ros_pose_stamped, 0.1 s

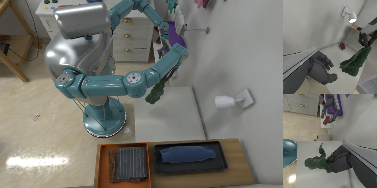R 498 33 357, -26 -46 -85, 42 74 -53, 0, tips 15 41 125, 22 50 126, 4 49 125. L 460 265 292, -30 -77 -56, -95 19 26, 24, tips 15 -27 124, 21 -66 125, 4 -67 125. Base. Camera 427 -540 1079, -5 51 -86, 97 23 8
right_pose: {position: {x: 0.4983, y: 0.0327, z: 0.3572}, orientation: {x: -0.246, y: -0.929, z: 0.266, w: 0.071}}
right_gripper: {position: 0.0000}
right_thumb: {thumb_x: 0.0149, thumb_y: 0.0414, thumb_z: 0.1246}
right_index: {index_x: 0.0222, index_y: 0.0501, index_z: 0.1256}
right_middle: {middle_x: 0.0043, middle_y: 0.0486, middle_z: 0.1251}
left_pose: {position: {x: 0.4601, y: 0.2647, z: 0.2922}, orientation: {x: 0.605, y: -0.642, z: 0.201, w: 0.425}}
left_gripper: {position: 0.0240}
left_thumb: {thumb_x: 0.0152, thumb_y: -0.0273, thumb_z: 0.1243}
left_index: {index_x: 0.0212, index_y: -0.0662, index_z: 0.1255}
left_middle: {middle_x: 0.0039, middle_y: -0.0665, middle_z: 0.1253}
base: {forward: 0.0000, left: 0.0000, turn_left: 0.000}

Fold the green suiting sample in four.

right_pose: {position: {x: 0.4994, y: 0.0318, z: 0.3562}, orientation: {x: -0.291, y: -0.916, z: 0.262, w: 0.084}}
right_thumb: {thumb_x: 0.0167, thumb_y: 0.0595, thumb_z: 0.1174}
right_index: {index_x: 0.0197, index_y: 0.0371, index_z: 0.1207}
right_middle: {middle_x: 0.0047, middle_y: 0.0432, middle_z: 0.1220}
left_pose: {position: {x: 0.4601, y: 0.2647, z: 0.2921}, orientation: {x: 0.605, y: -0.642, z: 0.201, w: 0.426}}
left_gripper: {position: 0.0238}
left_thumb: {thumb_x: 0.0150, thumb_y: -0.0266, thumb_z: 0.1243}
left_index: {index_x: 0.0214, index_y: -0.0660, index_z: 0.1258}
left_middle: {middle_x: 0.0039, middle_y: -0.0671, middle_z: 0.1254}
base: {forward: -0.0001, left: 0.0001, turn_left: 0.000}
